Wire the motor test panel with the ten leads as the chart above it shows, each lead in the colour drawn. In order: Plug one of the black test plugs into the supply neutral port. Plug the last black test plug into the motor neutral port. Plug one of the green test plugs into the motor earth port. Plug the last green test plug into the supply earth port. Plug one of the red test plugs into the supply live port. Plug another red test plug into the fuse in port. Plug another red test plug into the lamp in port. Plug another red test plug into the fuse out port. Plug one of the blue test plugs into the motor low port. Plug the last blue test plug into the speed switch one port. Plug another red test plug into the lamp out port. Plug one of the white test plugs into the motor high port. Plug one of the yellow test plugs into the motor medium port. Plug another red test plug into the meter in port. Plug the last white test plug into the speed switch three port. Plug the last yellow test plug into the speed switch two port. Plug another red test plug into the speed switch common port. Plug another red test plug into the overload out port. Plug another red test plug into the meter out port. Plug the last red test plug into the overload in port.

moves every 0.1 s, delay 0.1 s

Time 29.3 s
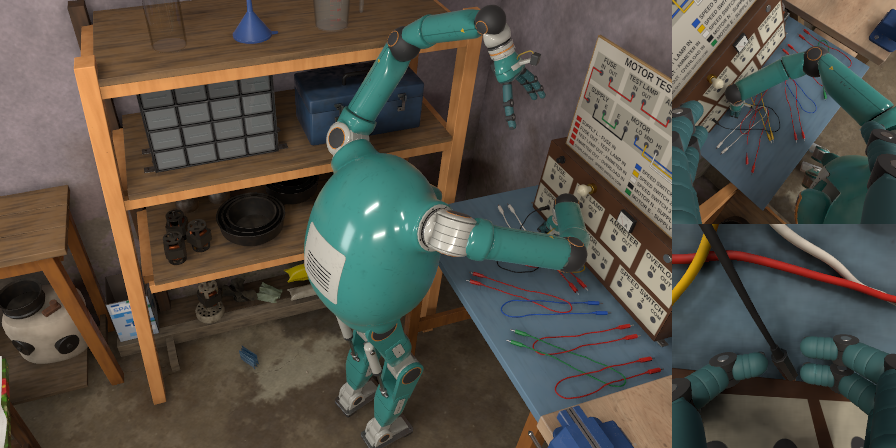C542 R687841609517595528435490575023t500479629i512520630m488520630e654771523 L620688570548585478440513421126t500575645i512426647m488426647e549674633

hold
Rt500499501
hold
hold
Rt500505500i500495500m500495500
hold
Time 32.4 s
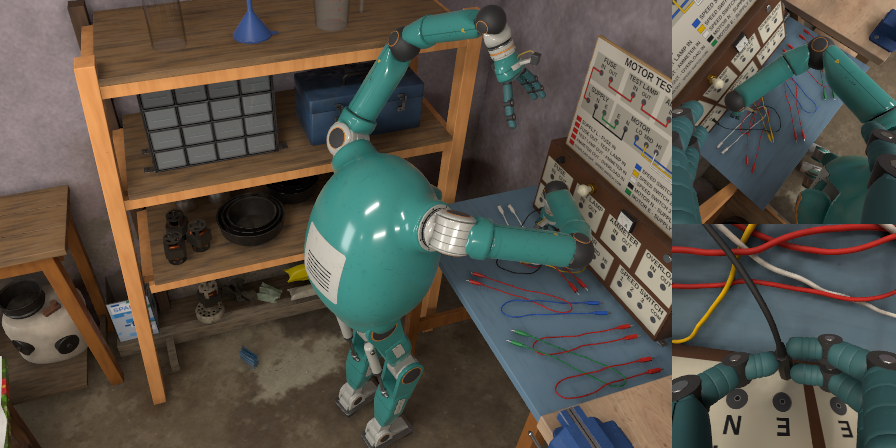C542 R681828604529594517447501585006t500488629i512510630m488512631e656763520 L620688570548585478440513421126t500575645i512426647m488426647e549674633

R516503489487523489500t500514492i500488492m500487492
R519508497492512495500t500515490i500488493m500487493
R515507502t500514491i500489494m500488494
Rt500511493i500491495m500490495
Rm500490495
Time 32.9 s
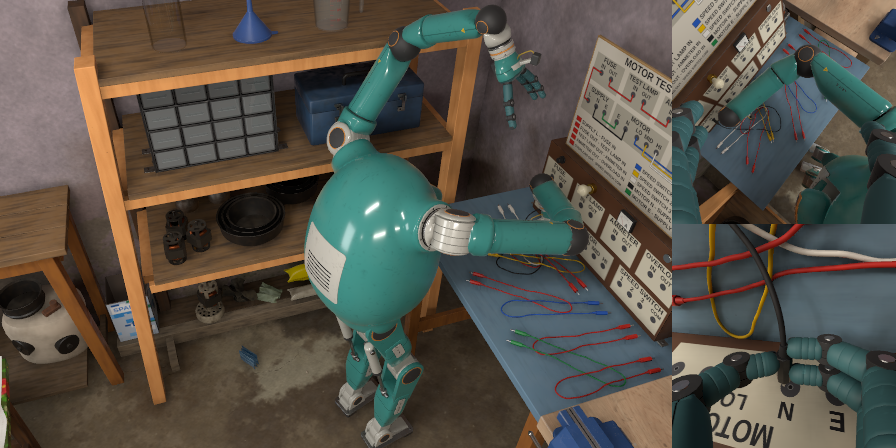C542 R687828598546588489477524594005t500488629i512509630m488511630e655763532 L620688570548585478440513421126t500575645i512426647m488426647e549674633

Ri500491495
hold
R501501501499498501500
R502501501495493505500
R503500502494491508500
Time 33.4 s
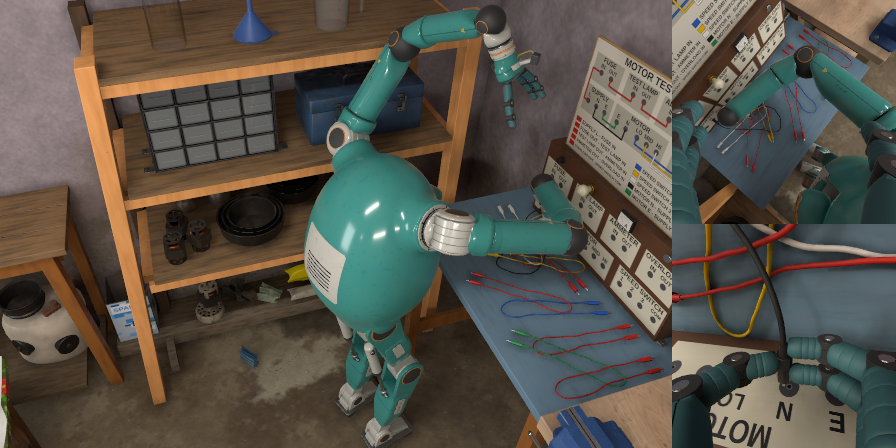C542 R688828599545589489474525593005t500488629i512510630m488511630e655763532 L620688570548585478440513421126t500575645i512426647m488426647e549674633

R504500502496494506500
R505500502
R504500501500500500500
R504500501
R505500502
